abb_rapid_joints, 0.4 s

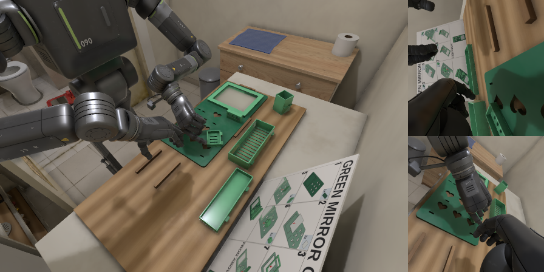R joints 72 50 -79 106 96 -57 -31, 417 -119 1004, 0 0 -100, 16 99 0, 65, tips 15 7 124, 21 87 126, 4 87 125, -13 86 122, -27 88 110. L joints 34 24 -70 118 -11 -81 7, 431 49 932, 57 45 -69, -62 78 0, 56, tips 15 2 124, 15 -95 126, 6 -44 74, -10 -40 66, -21 -39 60. Torso joints 390. Base. Camera 748 -315 1440, -44 51 -74, 79 60 -6
T_ROB_R: MoveAbsJ [71.8,50.0,-79.4,106.3,96.0,-56.8,-30.9], vmax, fine, tool0;
T_ROB_R: g_MoveTo 64.6;
T_ROB_R: Set_thumb [15.2,7.1,124.1];
T_ROB_R: Set_index [21.0,86.6,125.8];
T_ROB_R: Set_middle [4.1,86.8,125.0];
T_ROB_R: Set_ring [-12.6,86.4,121.8];
T_ROB_R: Set_little [-27.1,87.9,109.6];
T_ROB_L: MoveAbsJ [33.7,23.9,-69.5,117.5,-11.0,-81.4,6.8], vmax, fine, tool0;
T_ROB_L: g_MoveTo 56.3;
T_ROB_L: Set_thumb [15.0,1.8,124.4];
T_ROB_L: Set_index [15.3,-95.4,125.7];
T_ROB_L: Set_middle [6.2,-43.6,74.2];
T_ROB_L: Set_ring [-9.7,-40.0,66.0];
T_ROB_L: Set_little [-21.4,-38.8,59.6];
Set_torso [390.0];
Set_base [0.0,0.0,0.0];

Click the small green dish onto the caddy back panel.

T_ROB_R: g_MoveTo 64.3;
T_ROB_R: Set_thumb [15.1,7.5,124.2];
T_ROB_R: Set_index [20.9,86.9,125.6];
T_ROB_R: Set_middle [4.0,86.6,124.9];
T_ROB_R: Set_ring [-12.6,86.1,121.8];
T_ROB_R: Set_little [-27.7,90.3,108.7];
T_ROB_L: MoveAbsJ [32.7,26.3,-69.8,115.4,-11.1,-76.0,7.4], vmax, fine, tool0;
T_ROB_L: g_MoveTo 56.5;
T_ROB_L: Set_thumb [15.1,2.2,124.4];
T_ROB_L: Set_middle [6.2,-43.7,73.6];
T_ROB_L: Set_ring [-9.8,-40.0,65.8];
T_ROB_L: Set_little [-21.3,-38.8,59.6];
